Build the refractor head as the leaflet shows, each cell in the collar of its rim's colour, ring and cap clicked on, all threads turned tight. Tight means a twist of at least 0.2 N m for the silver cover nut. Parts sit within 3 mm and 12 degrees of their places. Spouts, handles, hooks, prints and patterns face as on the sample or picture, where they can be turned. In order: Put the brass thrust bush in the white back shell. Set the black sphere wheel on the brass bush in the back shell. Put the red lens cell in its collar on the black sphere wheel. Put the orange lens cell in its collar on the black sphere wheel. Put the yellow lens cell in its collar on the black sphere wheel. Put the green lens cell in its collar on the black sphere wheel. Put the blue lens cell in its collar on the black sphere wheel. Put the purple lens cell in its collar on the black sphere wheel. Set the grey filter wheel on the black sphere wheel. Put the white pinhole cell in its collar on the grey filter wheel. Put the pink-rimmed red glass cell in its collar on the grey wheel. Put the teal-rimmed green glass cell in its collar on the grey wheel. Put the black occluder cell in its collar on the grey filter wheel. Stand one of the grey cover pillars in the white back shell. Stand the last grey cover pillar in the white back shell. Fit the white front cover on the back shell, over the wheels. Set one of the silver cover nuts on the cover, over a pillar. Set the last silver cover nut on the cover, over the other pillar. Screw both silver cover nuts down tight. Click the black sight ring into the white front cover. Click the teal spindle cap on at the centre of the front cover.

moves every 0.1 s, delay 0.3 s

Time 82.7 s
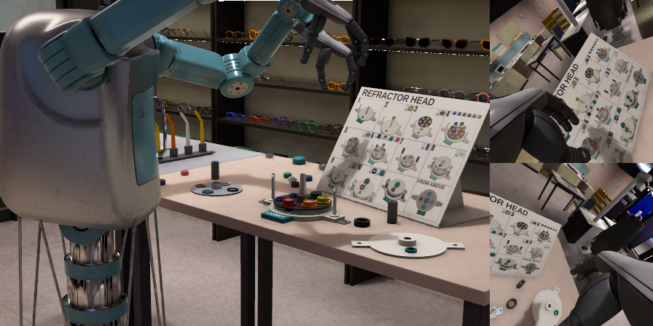C512 R547526641500600500599500489096t515488623i524605624m506606625e487484579 L559544717500600501400500493036t515479625i524428625m506427625e495539756

L502494504500500500500
L501498501
hold
hold
B500500501
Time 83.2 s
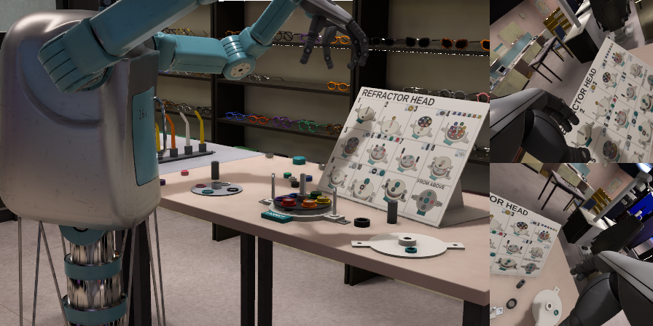C512 R547526641500600500599500489096t515488623i524605624m506606625e487484579 L562535723500600500400500493036t515479625i524428625m506427625e495533757

B500501506
B499503514
B498505525
B496507536
B495509545
B495510553
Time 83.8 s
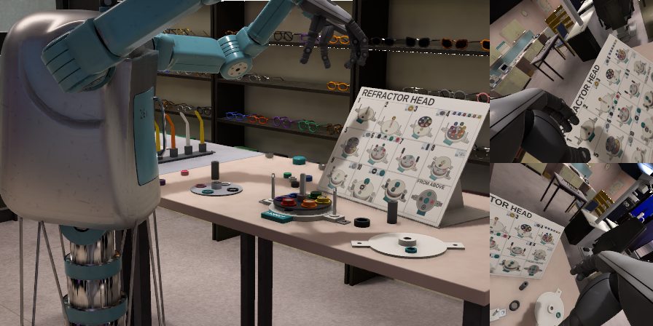C512 R547526647500600500600500493096t515488623i524605624m506606625e490484583 L559535730500600500401500489036t515479625i524428625m506427625e490534761

B494511560
B493513567
B493514572
B493514575
B492514577
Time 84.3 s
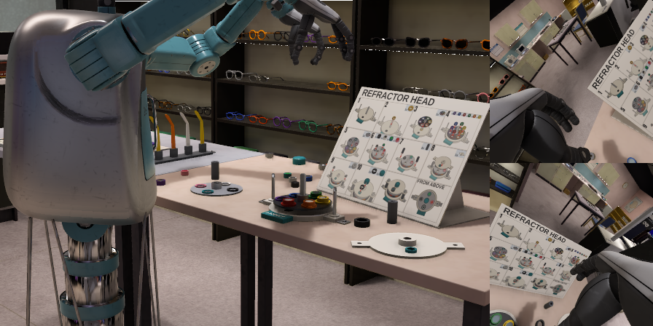C512 R542526681500600500599500515096t515488623i524605624m506606625e500484606 L536535765500600500405500468036t515479625i524428625m506427625e463534780

B492515578
B492515577
B492514575
B493513571
B494512566
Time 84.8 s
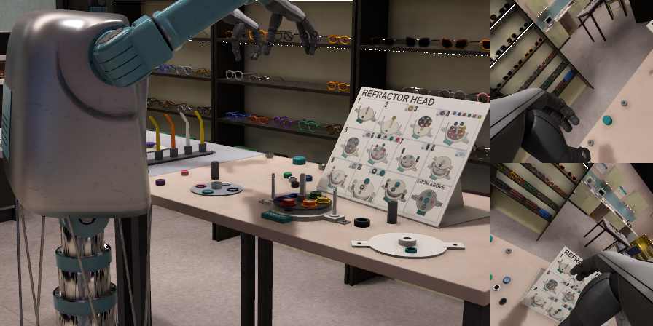C512 R526526721500600500592500540096t515488623i524605624m506606625e505484634 L498535800500600500417500444036t515479625i524428625m506427625e428534794

B494511560
B495510553
B496509544
B497507535
B497505525
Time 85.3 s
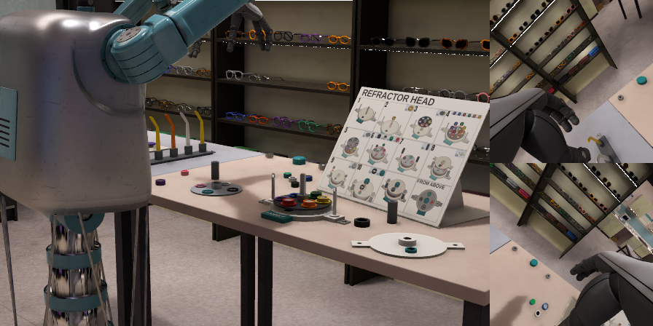C512 R499526756500600500577500564096t515488623i524605624m506606625e502484670 L451535824500600500436500423036t515479625i524428625m506427625e380534800

B498503514
hold
hold
hold
hold
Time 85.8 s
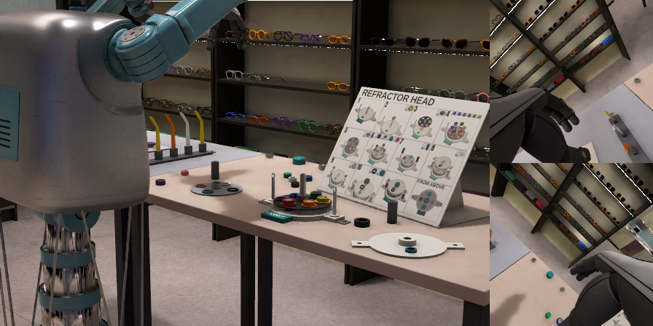C512 R489526765500600500572500570096t515488623i524605624m506606625e499484679 L435535829500600500442500418036t515479625i524428625m506427625e367534799

hold
R506508499t500503501i500493501m500496500
R513518498500499500500t500509501i500487501m500491500
R522530497500498500500t500511501i500486501m500488500
R527538497500498500500t500512500i500488500m500488500
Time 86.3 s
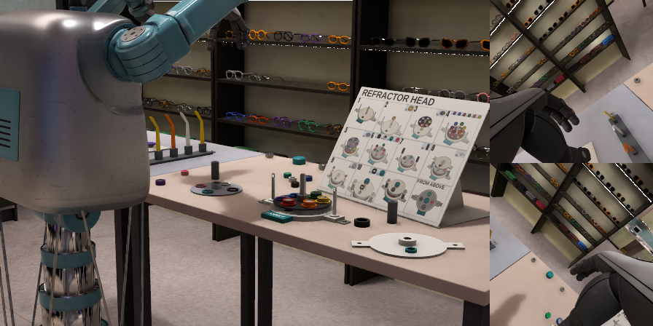C512 R490527765500600500572500570096t515488623i524604625m506606625e500485679 L435535829500600500442500418036t515479625i524428625m506427625e367534799

R530543497500497500500t500511500i500489500m500488500
R531544496500497500500t500512500i500489500m500488500e518522491
R532544496500497500500t500513500i500489500m500488500e516521490
R531544496500497500500t500512500i500489500m500488500
R531544496500497500500t500511500i500495500m500489500
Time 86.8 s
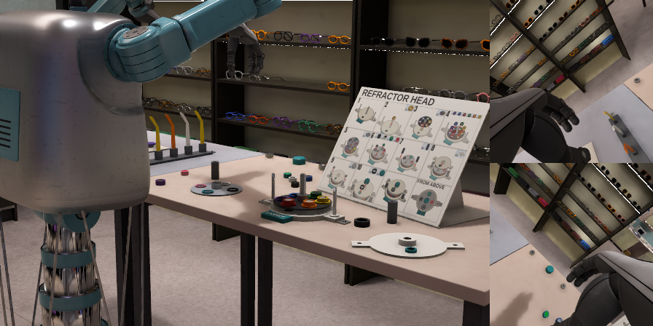C512 R505547763500600500569500573064t515506624i524583626m506587625e510496674 L436535829500600500442500418036t515479625i524428625m506427625e367534799

R532544496t500504500i500496500m500495500
R532544496501498500500t500502500m500496500
R531544496500497500500t500499500m500499500e508525494
R531544496500497500500t501511498i499493498m500494498e506524495
R531544496500497500500t500502500i500499500m500499500e504525498
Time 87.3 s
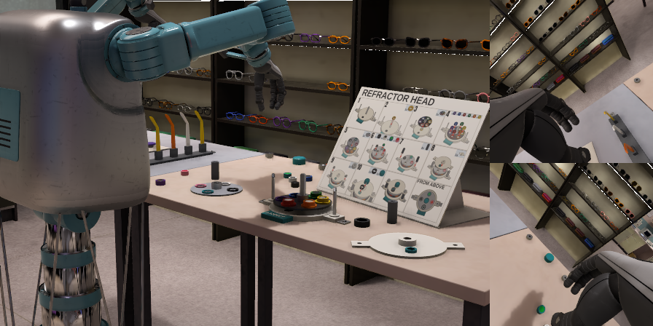C512 R521571761500600500565500576040t515518624i524573626m506574625e517510670 L436535829500600500442500418036t515479625i524428625m506427625e367534799

R532544496t500508499i500497499m500496499e502526499
R530542496501498499500t499497501i500503501m500502501e501527501
R525537497501497499500e499523502
R521529498
R515519498500499500500
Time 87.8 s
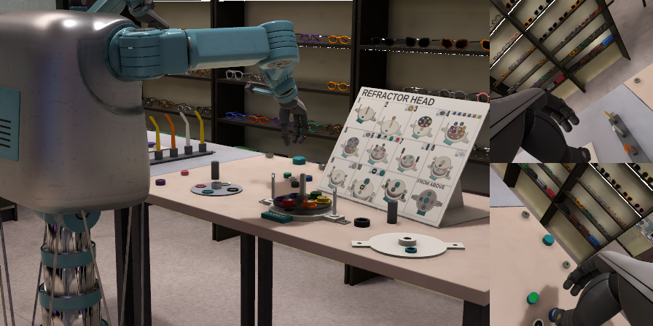C512 R538594759500600500561500579030t515525624i524569625m506570625e519524669 L436535829500600500442500418036t515479625i524428625m506427625e367534799

R509513499
R504506500
hold
hold
R500507500
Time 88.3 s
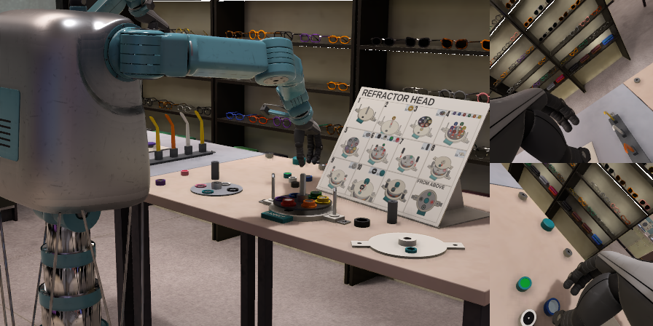C512 R545604758500600500559500581035t515521625i523572626m506572625e517530671 L436535829500600500442500418036t515479625i524428625m506427625e367534798

R501515500
R501520500
R501519500t500504500i500497500m500497500
R500516500t500506500i500494500m500495500
R500510500t500506500
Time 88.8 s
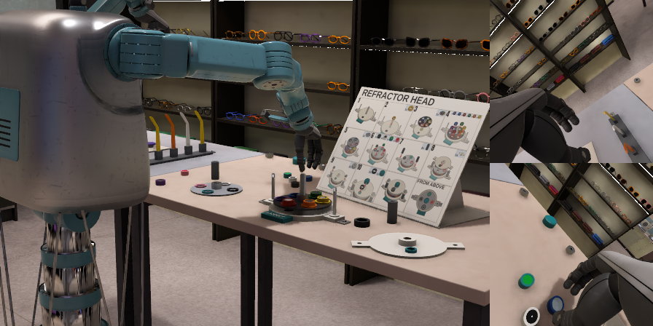C512 R545609758500600500559500581035t515521625i523572626m506572625e517534672 L436535829500600500442500418036t515479625i524428625m506427625e367533798

R500505500t500506500i500494500m500495500
Rt500505500i500494500m500495500
Rt500502500i500497500m500495500
Rm500500499
Rt501506498i500497499m500499499
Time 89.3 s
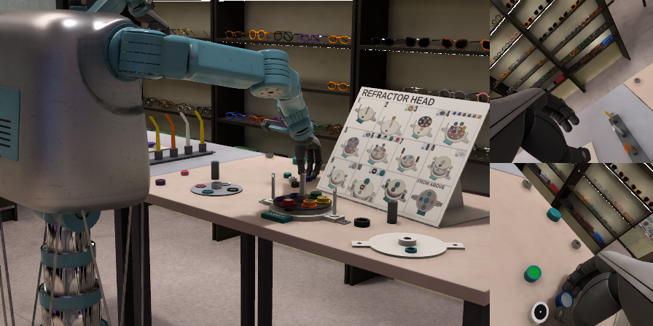C512 R545614758500600500559500581022t515528625i524565626m506565625e515537673 L436535829500600500442500418036t515479625i524428625m506427625e367533798

Rt501511497i500495498m500497498
Rt501512497i499494498m500495499
hold
R500498500i499494498
R500489500
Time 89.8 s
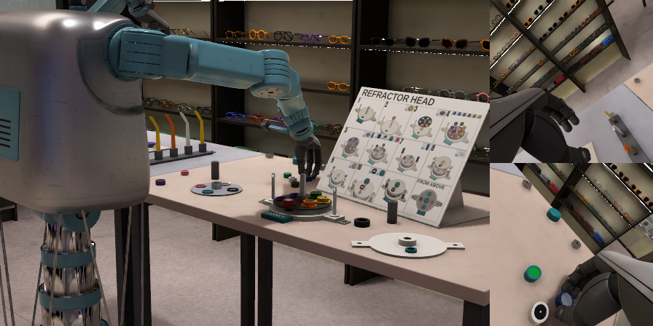C512 R545614758500600500559500581020t515529624i524564626m506565625e515537673 L436535829500600500442500418036t515479625i524428625m506427625e367533798

R499480499
R495476493500499500500e509479487
R489477485500497500500
R483480472500495500500
R477483461500494500500
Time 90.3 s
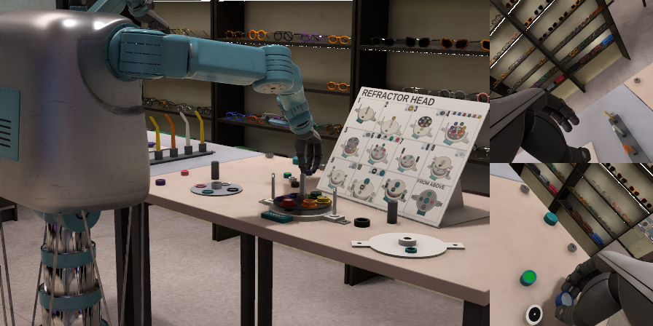C512 R545607757500600500559500581020t515529624i524564625m506564625e518532670 L436535829500600500442500418036t515479625i524428625m506427625e367533798

R476485454500493501500
R478485450500492501500e511485447
R483485448500492500500e506486447
R486485448499492500500
R491484447499492501500
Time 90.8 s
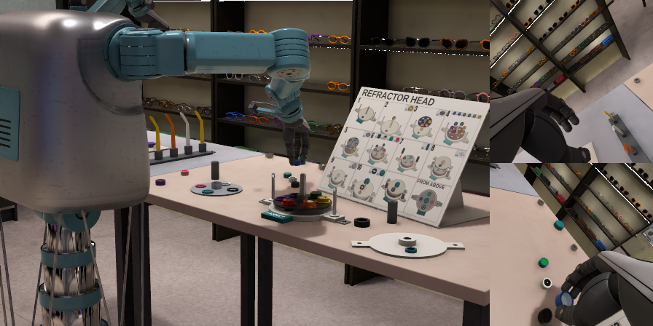C512 R534598736501600501549499587020t515529624i524564625m506564625e525523646 L436535829500600500442500418036t515479625i524428625m506427625e367534799

R495485445499492501500
R500486445499492501500
R504487447499493501500
R506491453500493500500
R507497460500494500500
